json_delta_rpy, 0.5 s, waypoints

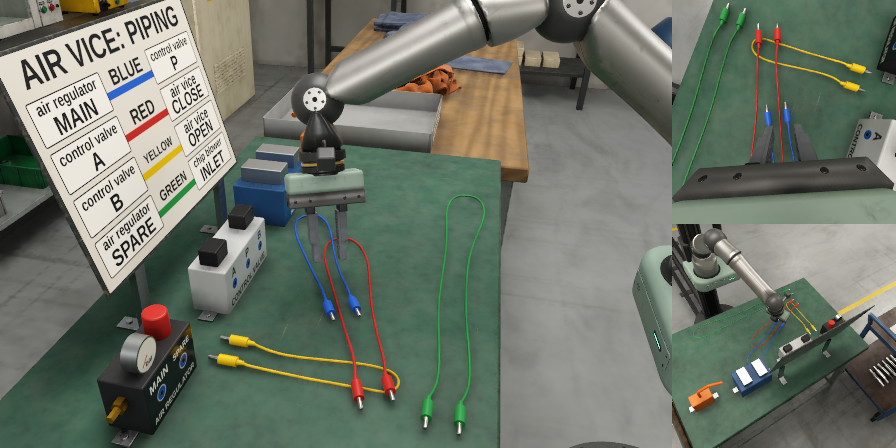R 630 156 91, -16 33 -93, 91 41 -1, 28. Camera 451 863 567, 20 -84 -50, -97 -24 1

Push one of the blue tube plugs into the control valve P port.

{"arm": {"position": {"x": 2.5, "y": 10.9, "z": -25.0}, "rotation": {"roll": 0.2, "pitch": -0.2, "yaw": 0.7}}}
